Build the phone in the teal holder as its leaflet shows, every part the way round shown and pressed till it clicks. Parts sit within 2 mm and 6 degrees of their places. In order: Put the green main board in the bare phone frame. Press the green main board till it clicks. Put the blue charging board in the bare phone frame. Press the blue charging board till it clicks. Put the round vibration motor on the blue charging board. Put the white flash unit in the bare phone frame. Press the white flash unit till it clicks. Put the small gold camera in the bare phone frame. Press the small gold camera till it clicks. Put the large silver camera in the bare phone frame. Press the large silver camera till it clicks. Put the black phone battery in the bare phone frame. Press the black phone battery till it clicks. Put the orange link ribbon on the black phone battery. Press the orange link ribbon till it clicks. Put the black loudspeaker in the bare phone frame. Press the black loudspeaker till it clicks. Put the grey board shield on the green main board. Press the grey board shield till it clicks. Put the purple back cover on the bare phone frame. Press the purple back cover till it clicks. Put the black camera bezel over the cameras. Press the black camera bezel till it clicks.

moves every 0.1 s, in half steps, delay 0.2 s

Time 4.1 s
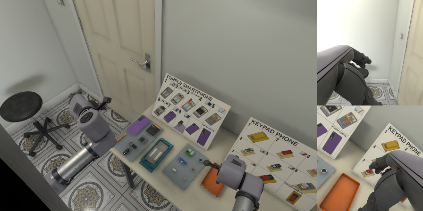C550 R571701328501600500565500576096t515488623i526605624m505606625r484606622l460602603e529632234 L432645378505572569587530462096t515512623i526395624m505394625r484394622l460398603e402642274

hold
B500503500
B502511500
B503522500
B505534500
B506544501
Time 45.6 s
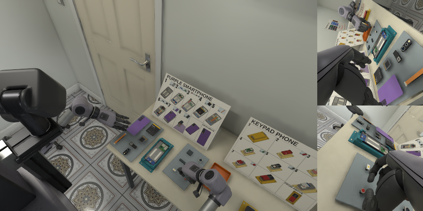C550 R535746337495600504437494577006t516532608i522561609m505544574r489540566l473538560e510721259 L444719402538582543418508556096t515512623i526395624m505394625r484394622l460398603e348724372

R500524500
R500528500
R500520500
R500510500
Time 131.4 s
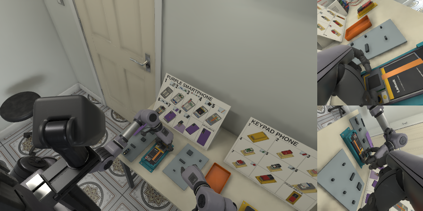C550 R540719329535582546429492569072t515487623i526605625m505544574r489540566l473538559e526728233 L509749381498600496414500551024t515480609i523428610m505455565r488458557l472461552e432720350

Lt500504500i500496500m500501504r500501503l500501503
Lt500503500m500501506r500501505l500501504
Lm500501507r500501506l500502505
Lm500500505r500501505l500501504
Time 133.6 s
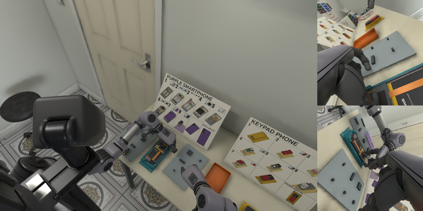C550 R540719329535582546429492569072t515487623i526605625m505544574r489540566l473538559e526728233 L515746376514598488416519550029t515484609i524424610m505457574r489460566l473462559e432721348

L500508500
L500510500
L500512500
hold
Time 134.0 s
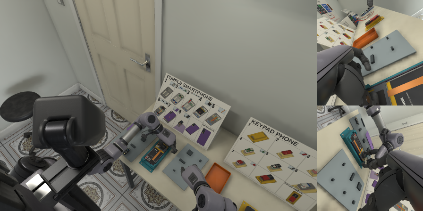C550 R540719329535582546429492569072t515487623i526605625m505544574r489540566l473538559e526728233 L515747376515598488416519551028t516484608i524424610m505457574r489460566l473462559e431721347

L498510498
L498500498
L498488500
L489474511
L480466522
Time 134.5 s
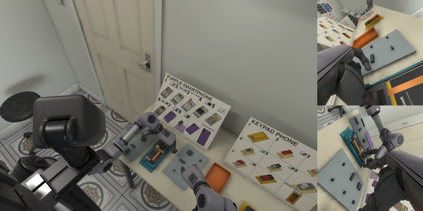C550 R540719329535582546429492570072t515487623i526605625m505544574r489540566l473538559e526728233 L515747376514598488416518551028t515484608i524424610m505457574r489460566l473462559e431721348

L484476521
hold
L500498500
hold
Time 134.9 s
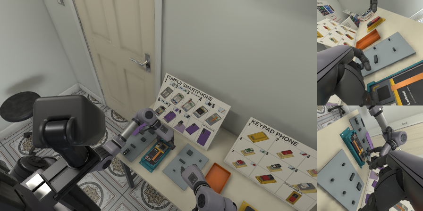C550 R540719329535582546429491569072t515487623i526605625m505544574r489540566l473538559e526728233 L512742380515598488416519551029t515484609i524424610m505457574r489460566l473462559e430720351

hold
Lt500501503i500497505
Lt500508511i501488513
Lt500519515i502478515
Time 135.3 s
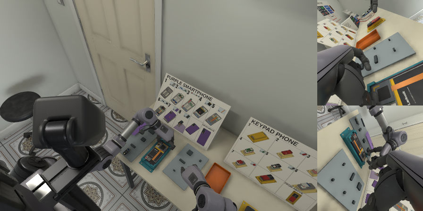C550 R540719329535582546429492569072t515487623i526605625m505544574r489540566l473538559e526728233 L512742380515598488416519551029t515484609i524423611m505457574r489460566l473462559e430720351

Lt500525511i502479510
Li501484502
hold
Lt500504499
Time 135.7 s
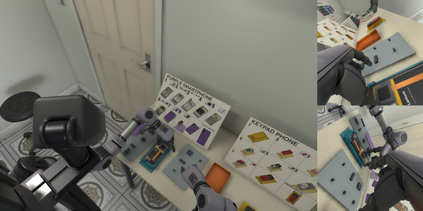C550 R540719329535582546429492569072t515487623i526605625m505544574r489540566l473538559e526728233 L512742380515598488416519551066t515508624i526398625m505457574r489460566l473462559e430720351

hold
hold
L485490515506500497500t500495501i499505501
L465480531515500493500t500491501i499508501
L443478549523500490500t500491501i499508501
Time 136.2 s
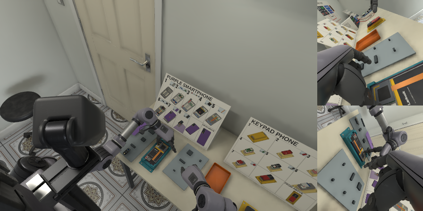C550 R540719329535582546429492569072t515487623i526605625m505544574r489540566l473538559e526728233 L512741380516598489416519551070t515511623i526396625m505457574r489460566l473462559e429720351

L430486560525500488500t500494500i499506500
L426494565527502488500t500496501i500504501
L423498569527502488500t500485501i499515501m500500498r500500498l500500498
L423502569527500488500t500497500i500501500m500500501r500501500l500500501
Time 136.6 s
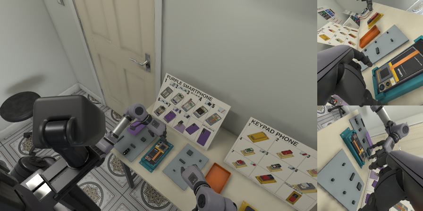C550 R540719329535582546429491569072t515487623i526605625m505544574r489540566l473538559e526728233 L499738392523597506418516554056t515501624i525406626m505457574r489460566l473462559e417722355

L425506567527500488500t500490500i499508500m500500499r500500498l500500499
L426508565529500489500t500508499i501493499m500500501r500500501l500500501
L426510565529500489500
L430514562527500488500m500500501
